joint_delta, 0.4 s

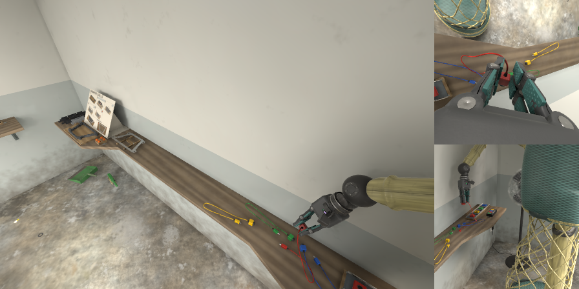R joints 115 10 48 108 -42 -36 75, 579 154 244, -25 33 -91, 30 92 25, 21. Torso joints 809. Head 49 36. Camera 108 66 873, 53 61 -59, 76 -65 0

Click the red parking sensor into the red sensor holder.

R526575462553588603648479
